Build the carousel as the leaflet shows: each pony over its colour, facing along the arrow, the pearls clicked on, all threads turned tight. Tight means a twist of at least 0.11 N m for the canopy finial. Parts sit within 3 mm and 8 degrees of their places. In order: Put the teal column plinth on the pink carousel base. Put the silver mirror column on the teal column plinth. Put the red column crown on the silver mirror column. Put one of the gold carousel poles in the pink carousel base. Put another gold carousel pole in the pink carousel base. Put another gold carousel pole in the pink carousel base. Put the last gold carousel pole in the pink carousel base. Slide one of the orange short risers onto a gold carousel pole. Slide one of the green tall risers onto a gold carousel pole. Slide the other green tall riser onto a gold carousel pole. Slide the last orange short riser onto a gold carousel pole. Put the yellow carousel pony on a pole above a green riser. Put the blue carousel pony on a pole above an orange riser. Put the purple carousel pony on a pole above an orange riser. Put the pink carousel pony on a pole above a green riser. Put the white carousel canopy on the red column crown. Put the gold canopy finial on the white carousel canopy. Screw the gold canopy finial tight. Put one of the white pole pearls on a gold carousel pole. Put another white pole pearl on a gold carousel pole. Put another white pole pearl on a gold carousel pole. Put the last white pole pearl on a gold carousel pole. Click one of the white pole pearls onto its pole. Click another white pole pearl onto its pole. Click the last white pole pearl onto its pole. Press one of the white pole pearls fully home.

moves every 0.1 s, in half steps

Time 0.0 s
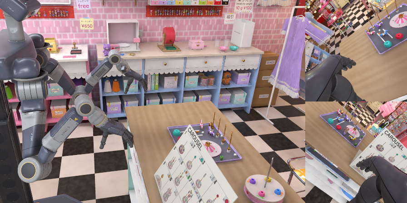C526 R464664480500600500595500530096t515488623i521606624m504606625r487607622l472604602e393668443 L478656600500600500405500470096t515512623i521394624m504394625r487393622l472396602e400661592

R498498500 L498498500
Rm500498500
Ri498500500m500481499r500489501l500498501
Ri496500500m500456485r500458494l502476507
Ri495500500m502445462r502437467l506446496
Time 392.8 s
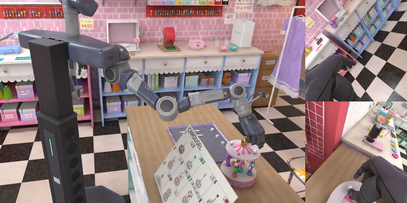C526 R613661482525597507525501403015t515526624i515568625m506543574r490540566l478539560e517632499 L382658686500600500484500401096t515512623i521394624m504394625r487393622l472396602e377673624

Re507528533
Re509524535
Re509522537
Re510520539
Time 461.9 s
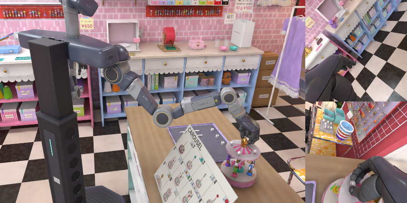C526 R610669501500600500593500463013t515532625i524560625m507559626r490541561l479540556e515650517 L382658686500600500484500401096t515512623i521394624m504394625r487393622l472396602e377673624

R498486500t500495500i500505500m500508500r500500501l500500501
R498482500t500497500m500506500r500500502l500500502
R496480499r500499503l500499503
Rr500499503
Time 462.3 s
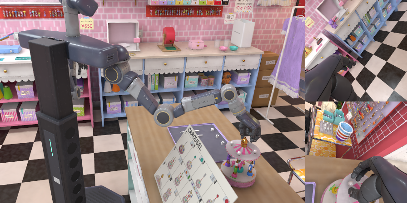C526 R610666501500600500593500463021t515529625i524564625m507565626r491540564l479540558e516648517 L382658686500600500484500401096t515512623i521394624m504394625r487393622l472396602e377673624

R498496498
R498498500m500499500l500500501
hold
Rr500500501
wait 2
R498500498
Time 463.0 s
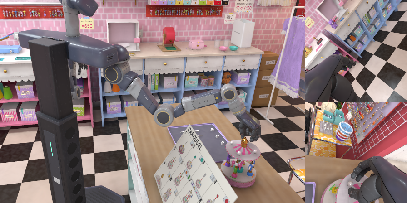C526 R610666501500600500593500463021t515528625i524564625m507565626r491540566l478539559e516648517 L382658686500600500484500401096t515512623i521394624m504394625r487393622l472396602e377673624

R498502498
hold
R496502501
R496502501
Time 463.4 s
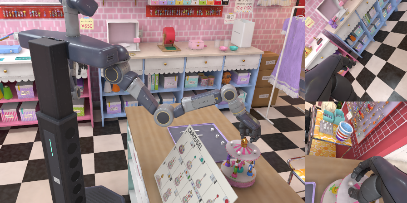C526 R610667501500600500593500463021t515528625i524564625m507565626r491540566l478539559e516649517 L382658686500600500484500401096t515512623i521394624m504394625r487393622l472396602e377673624

R498504500
R498506500
R498508500
R498508500
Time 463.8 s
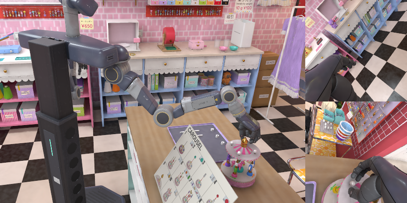C526 R610669501499600500593500463021t515528625i524564625m507565626r491540566l478539559e515649517 L382658686500600500484500401096t515512623i521394624m504394625r487393622l472396602e377673624

R498508498
R498504498
hold
hold
Rt500506500i500495500m500494500
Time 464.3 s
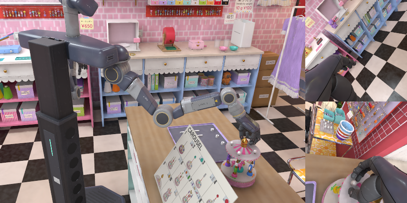C526 R610670501500600500593500463021t515528625i524564625m507565626r491540566l478539559e515650517 L382658686500600500484500401096t515512623i521394624m504394625r487393622l472396602e377673624

hold
Rt500506500i500495500m500494499
Rt500505500i500495500m500494499
Rt500505500i500495500m500494500
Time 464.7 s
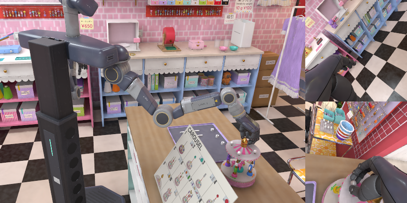C526 R610670501500600500593500463009t515534625i524559626m507558626r491540566l478539559e515650517 L382658686500600500484500401096t515512623i521394624m504394625r487393622l472396602e377673624

Rt500500499i500494500m499500500
Rt500504499i499499500m499498499
Rt501508498i499499499m499497498r499500498l501500499
Rr500500497l501500498
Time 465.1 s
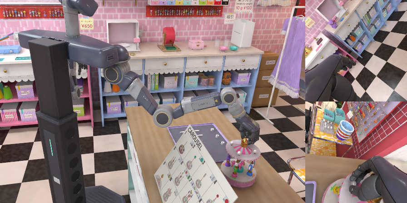C526 R610670501500600500593500463007t515535625i524557626m506557626r490540566l479539559e515650517 L382658686500600500484500401096t515512623i521394624m504394625r487393622l472396602e377673623

R496496501i499498499r500500497l500500497
R496494501i499497499r500500497
R498492500t499505499r500501498l500501498
R498492498
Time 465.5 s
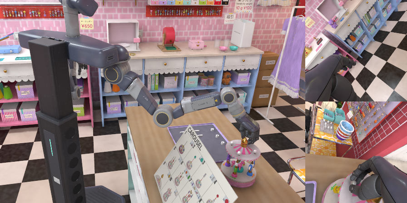C526 R610669501500600500593500463006t515536625i524557626m506557626r490540562l478540556e515650517 L382658686500600500484500401096t515512623i521394624m504394625r487393622l472396602e377673624

hold
hold
hold
R498496500500490500500
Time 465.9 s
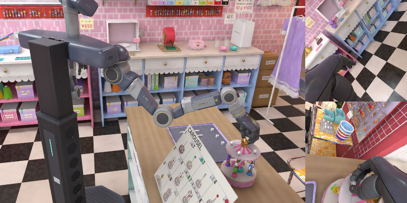C526 R610669501500600500593500463006t515536625i524557626m506557626r490541562l479540555e515649517 L382658686500600500484500401096t515512623i521394624m504394625r487393622l472396602e377673624

R498496500500480500500
R498498498500476500500
R498498498500478500500
R496500499502486500500
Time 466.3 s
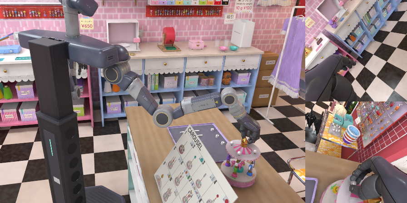C526 R611669501499600499598501478006t515536625i524557626m506557626r490541562l479540555e515649516 L382658686500600500484500401096t515512623i521394624m504394625r487393622l472396602e377673624

hold
R496502501
R498502500
hold
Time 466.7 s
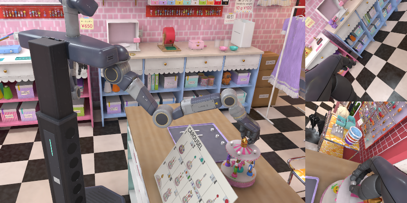C526 R610670501499600500598501481006t515536625i524557626m506557626r490541562l479540555e515649516 L382658686500600500484500401096t515512623i521394624m504394625r487393622l472396602e377673624

hold
Rt499504498i500498499r500500499
R498496498t500501500i500499500m500499500
R498494500t500499500i500501500m500501500r500500501
R496494501t500498500i500503500m500502500r500500501
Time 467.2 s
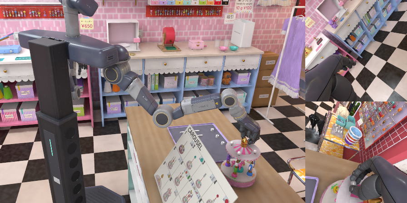C526 R610670501499600500598501480008t515534625i524557626m506557626r491541561l479540555e515649516 L382658686500600500484500401096t515512623i521394624m504394625r487393622l472396602e377673624

R496490501t500497500i500504500m500504500
R496488499t500496500i500505500m500505500
R498482498t500494500i500506500m500506500r500500502l500500502
R498480498i500504500l500499503
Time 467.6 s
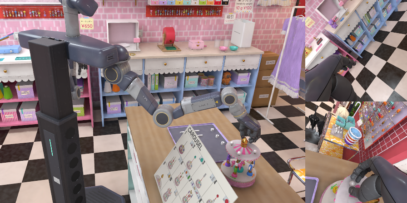C526 R610667501499600500598501480018t514530625i524563626m506563626r491541562l479540556e515648515 L382658686500600500484500401096t515512623i521394624m504394625r487393622l472396602e377673624

Rt500498499
Rr500500502l500499502
hold
Rr499500502
R498494498t500505500i500495500m501495499
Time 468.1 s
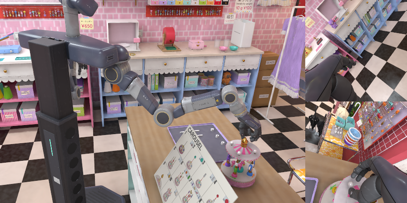C526 R610666501499600500598501480022t515528624i524565626m506565626r490540565l478539559e516648515 L382658686500600500484500401096t515512623i521394624m504394625r487393622l472396602e377673624

R497476494500508498500i500494500m501494499r500500501
R498460488500518498500t500505500i500494500m500494500
R501458482500526500500t500504500i500494500m500495500
R501464476500532500500t500504500i500494500m500495500
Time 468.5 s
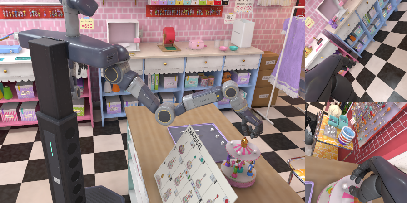C526 R611660499500600500595500469009t515534624i524558626m506558626r490540566l478539559e518645515 L382658686500600500484500401096t515512623i521394624m504394625r487393622l472396602e377673624

R500472474500534500500t500504500i500493500m500494500
R503478475500534500500t500505500i500494499m500495500
R503484475498536500500t500505500m500496500e514476496
R503488475498536500500t500505500
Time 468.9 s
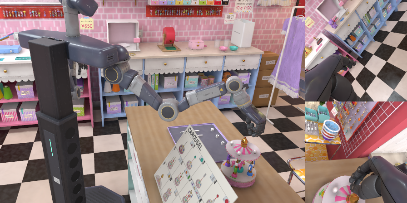C526 R612655493500600500583500444000t515539624i524550625m507552626r490540566l478539559e521640515 L382658686500600500484500401096t515512623i521394624m504394625r487393622l472396602e377673624

R500494474500534500500t500502499i499499500m500498499
R501496476500534500500t501507497i499497499m499496498r500500499l501500499
R501504476500534500500t501512496i498494498m499493497r500500497l501500497
R501512476500534500500t501505499i499498499m500497499
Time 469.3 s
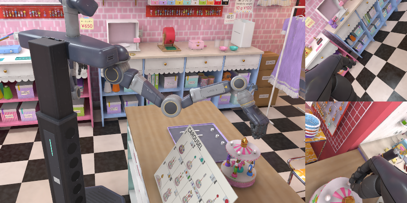C526 R613655487500600500565501424000t515542624i524550625m506550625r490540565l479539558e524635516 L382658686500600500484500401096t515512623i521394624m504394625r487393622l472396602e377673624

R501524476500532500500t501503499r500500497l500500497
R501536480498528498500r500500497l500501498
R500540488498520498500
R499536494500510500500r499501498
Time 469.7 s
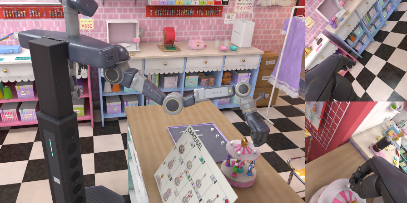C526 R614662483500600500548500412000t515541624i523550625m507550625r490540561l479540555e525633517 L382658686500600500484500401096t515512623i521394624m504394625r487393622l472396602e377673624

R497520496
hold
R496498499
hold
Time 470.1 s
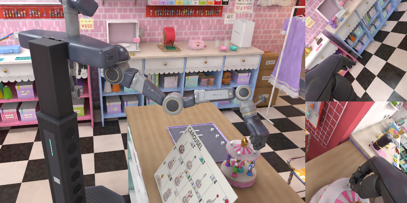C526 R614665483500600500547500412000t515541624i523550625m507550625r490541560l479540555e525633517 L382658686500600500484500401096t515512623i521394624m504394625r487393622l472396602e377673624

hold
R498504500
R498510498
R496512499
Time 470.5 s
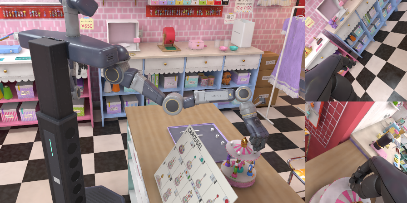C526 R614667483500600500547500412000t515541624i523550625m507550625r490541560l479540555e525634517 L382658686500600500484500401096t515512623i521394624m504394625r487393622l472396602e377673624

R496510499
R496510501t501506498i500496499m499497499
R496514501t501507498
R498518500
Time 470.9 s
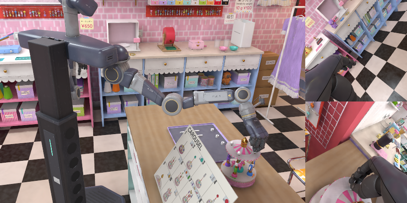C526 R614668483501600500547499412000t515541624i524549625m506549625r490541560l479540555e525634517 L381658686500600500484500401096t515512623i521394624m504394625r487393622l472396602e377673623

R496522501i499496499
R496526501t501508497m500497498
R496530499t501509497i498495498m500496498
R498532498
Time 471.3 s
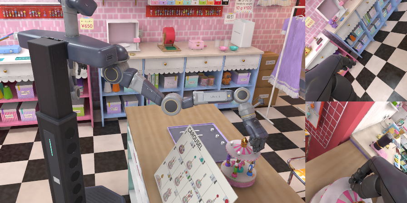C526 R614668483502600499547498412000t515542624i524549625m506549625r490541560l479540555e524635517 L381659686501600499484500401096t515512623i521394624m504394625r487393622l472396602e377673623

R498530498t501511497i498494498m500495498r500501498l500501499
R496522501t501512496m500495497l500501498
R496514501
R498504498t501513495i497492497m499494497r500501498l500500498
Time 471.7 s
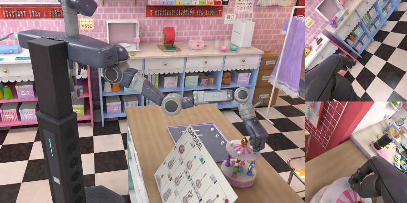C526 R614668483501600499547499412000t515542624i525549625m507549625r490542559l478541553e525635517 L381659686500600499484500401096t515512623i521394624m504394625r487393622l472396602e377673623

R498496498
R496496499i497493497m499494497r500501498
Rt501508497i498496498m500496498
Rt501505498i499498499m500498499r500500501l501500501
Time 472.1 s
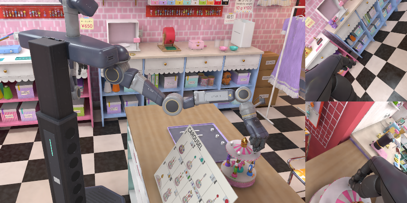C526 R614667483500600500547500412000t514542624i523547624m506549625r490543557l478541552e525634517 L382658686500600500484500401096t515512623i521394624m504394625r487393622l472396602e377673624

Rt501504499i500501500m500499499r500499502
Rr500499503l501499502
Rt501506498l500499502
R500498500
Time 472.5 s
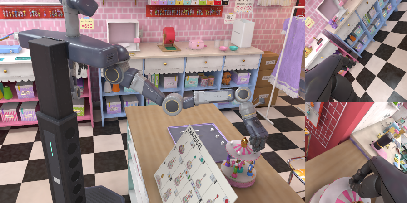C526 R614667483500600500547500412000t514541624i524547625m506550625r490542560l478540554e525634517 L382658686500600500484500401096t515512623i521394624m504394625r487393622l472396602e377673624

Ri499500500
R498502500t501507498m500497499
R498506500t501509497i499498499m500497498r500500499l501501499
R498512500t501507498i500496499m500496499r500500498
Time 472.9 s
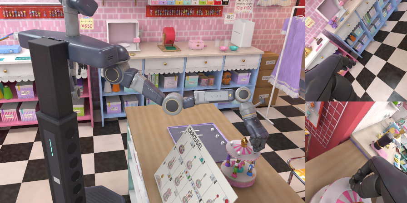C526 R614667483500600500547500412000t514541624i523548625m506549624r490542559l478541554e525634517 L381658686500600500484500401096t515512623i521394624m504394625r487393622l472396602e377673624

R498516500r500500499
R496522501
R498528500r500500501l500500501
R498532500l500499501
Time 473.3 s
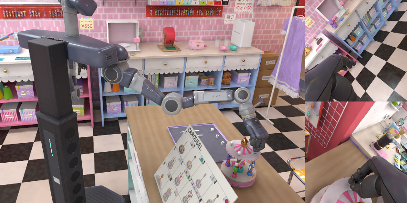C526 R614668483501600499547499412000t515541624i525548625m507548625r490542559l478541554e525634517 L381659686501600499484500401096t515512623i521394624m504394625r487393622l472396602e377673623

R498536500t501509497
R498538498t501510497i498495498m499497498
R498534498t501511496i497495498m499496498r500500499
R498526498t501512496l500501499
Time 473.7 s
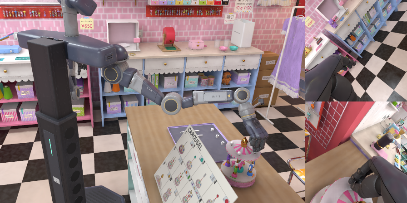C526 R614668483502600499547498412000t515542624i524549625m506548625r490542559l478540554e525634518 L381659686501600499484499401096t515512623i521394624m504394625r487393622l472396602e377673623

R498516498t502513496i497494498r500500498
R497504496t502514495i497492497m500494497r500501498l500501498
R497496496
R496496499t502512495i498493497m500495497
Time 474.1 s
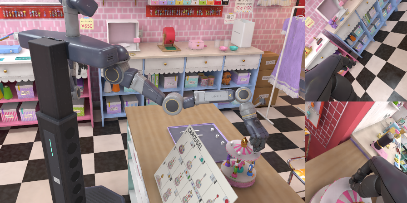C526 R614667483500600500547500412000t515542624i523548625m507548625r490543557l478541552e525634517 L382658686500600500484500401096t515512623i521394624m504394625r487393622l472396602e377673624

R496496499t501506498i499496499m499497499
Rt501507498r500499502l501499502
Rt501504499i500501500m500500499r500499503l501499503
R498498500r500500502l500500502
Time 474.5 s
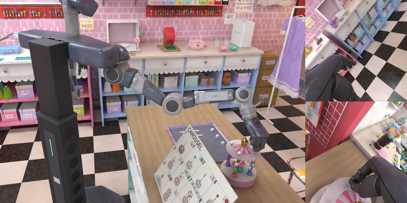C526 R614667483500600500547500412000t515541624i524548625m506549625r490542560l479540554e525634517 L382658686500600500484500401096t515512623i521394624m504394625r487393622l472396602e377673624

R498500500t501500499i501505501m500504500r500500502l500500502
Rt500493500i501512502m500510501r500500503l500500503
Rt500488500i501512500m500514500r500498506l500500503
R496502501i501515500m500513500r500498504l500500502
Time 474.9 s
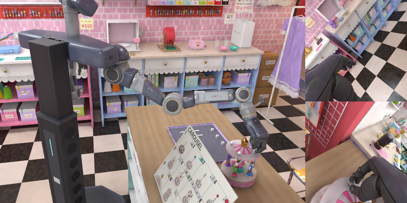C526 R614668483500600500547500412010t515533624i524556626m506561625r490541564l478540557e525634517 L382658686500600500484500401096t515512623i521394624m504394625r487393622l472396602e377673624

Ri500512498m500507500r500499503l500500502
R498500498i500507499
R498502498i499502500
R496504501l501499501
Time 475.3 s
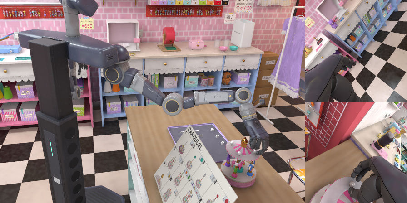C526 R614669483500600500547500412021t515529624i524565625m506565625r490540566l478540559e525634518 L382658686500600500484500401096t515512623i521394624m504394625r487393622l472396602e377673624

R496506501
R498506500
R498504500
hold
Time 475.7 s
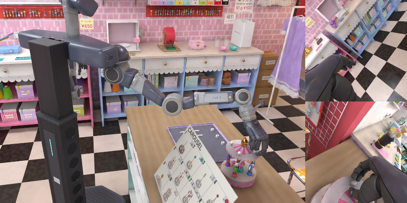C526 R614670483500600500547500412021t515529624i523565625m506565625r490540566l479539560e525635518 L382658686500600500484500401096t515512623i521394624m504394625r487393622l472396602e377673624

hold
Rt500504500i500497500m500496500
Ri500496500m500495500
Rt500504500i500496500m500495500
Rt500504500i500496500m500495500
